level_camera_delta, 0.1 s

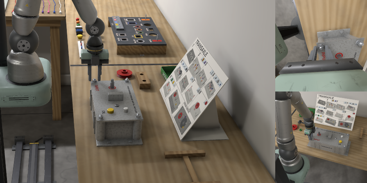R -132 837 1737, 0 100 0, 99 0 14, 27. Camera 957, 3 46 89, 100 -6 0

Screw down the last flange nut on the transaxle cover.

R500500500500443500500
